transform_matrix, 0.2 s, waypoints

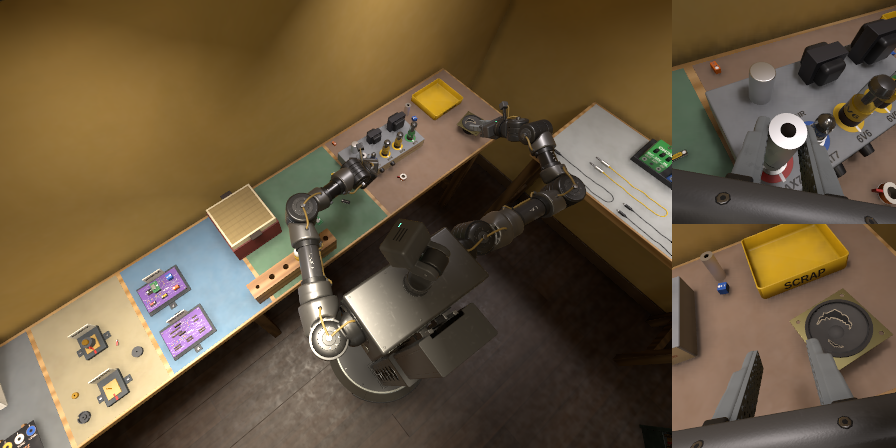R 457 -747 142, 76 -8 -65, -10 -99 0, 41. L 600 -255 125, 64 -49 -60, -61 -79 0, 27. Base. Camera -26 308 1279, 35 -24 -91, -56 -83 1
right matrix: 0.643 -0.104 0.759 0.457 -0.070 -0.995 -0.077 -0.747 0.763 -0.003 -0.647 0.142; gripper: 0.041
left matrix: 0.473 -0.611 0.635 0.600 -0.364 -0.792 -0.491 -0.255 0.803 0.001 -0.596 0.125; gripper: 0.027
base: 0.000 0.000 0.000

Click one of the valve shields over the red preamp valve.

right matrix: 0.645 -0.098 0.758 0.457 -0.068 -0.995 -0.071 -0.748 0.761 -0.006 -0.648 0.142
left matrix: 0.472 -0.608 0.638 0.600 -0.357 -0.794 -0.492 -0.255 0.806 0.004 -0.592 0.112; gripper: 0.000
